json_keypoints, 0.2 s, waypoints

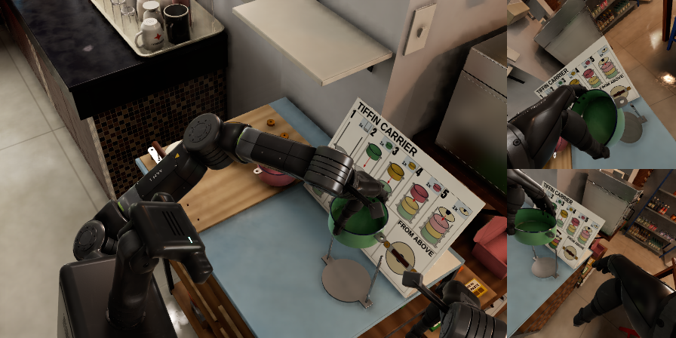R 586 -229 255, -11 27 -96, 92 39 0, 96, tips 15 -12 123, 21 106 124, 4 106 125, -13 107 122, -28 104 102. L 593 9 257, -1 0 -100, -97 -23 1, 96, tips 15 13 122, 22 -116 118, 4 -114 123, -12 -109 121, -28 -104 102. Base. Camera 111 -484 1088, 30 62 -73, 90 -43 1
{"right": {"points": [599.3, -261.6, 369.8, 532.5, -252.2, 254.9, 639.1, -206.4, 255.1], "thumb": [14.9, -12.0, 123.1], "index": [21.1, 105.6, 124.2], "middle": [4.0, 106.3, 125.3], "ring": [-12.5, 106.7, 121.6], "little": [-28.1, 104.4, 102.2]}, "left": {"points": [594.0, 8.8, 376.5, 536.8, -4.5, 256.9, 649.7, 22.4, 256.2], "thumb": [15.2, 13.2, 121.7], "index": [22.3, -115.6, 117.9], "middle": [4.3, -113.8, 122.7], "ring": [-12.5, -109.0, 120.6], "little": [-28.0, -104.4, 101.8]}, "base": [0.0, 0.0, 0.000]}

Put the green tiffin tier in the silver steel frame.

{"right": {"points": [598.8, -260.3, 370.0, 532.0, -251.1, 255.0, 638.6, -205.3, 255.4]}, "left": {"points": [602.6, 0.4, 370.5, 546.5, -15.3, 250.7, 658.2, 15.8, 250.4], "thumb": [9.2, -9.8, 123.7], "index": [19.9, -95.2, 123.9], "middle": [5.6, -92.8, 125.7], "ring": [-11.9, -101.3, 122.7], "little": [-27.9, -105.4, 101.3]}, "base": [0.5, -0.3, 0.000]}
